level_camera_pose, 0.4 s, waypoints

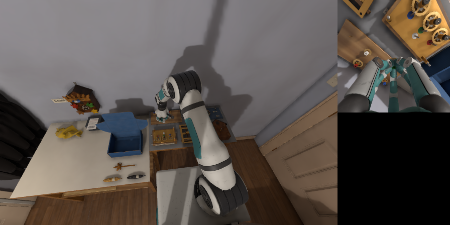R -48 849 597, 0 100 1, -100 0 4, 6, tips 0 -11 146, 11 -4 146, 7 9 146, -7 9 146, -10 -3 146. Base. Camera 1829, 0 78 62, 100 0 0
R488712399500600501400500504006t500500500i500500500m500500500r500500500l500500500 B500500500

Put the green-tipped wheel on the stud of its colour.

R491708377500600500400500493000t500510495i486506491m490487490r510488491l516503490
